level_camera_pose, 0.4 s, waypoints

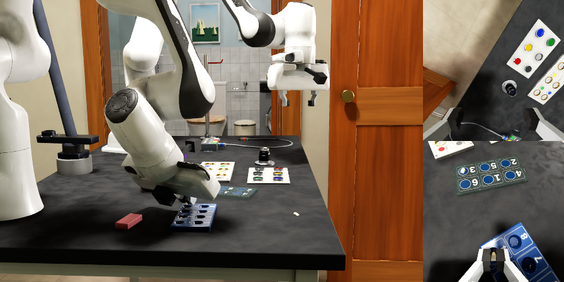R -60 302 1012, 36 78 52, 82 0 -57, 7. L 252 146 1436, -3 100 -9, -89 -7 -46, 80. Camera 334, 0 18 98, 100 2 0
R485575503536578552582500443007 L563536609497600491411493454080

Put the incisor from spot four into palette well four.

R485576503537577552582500442020
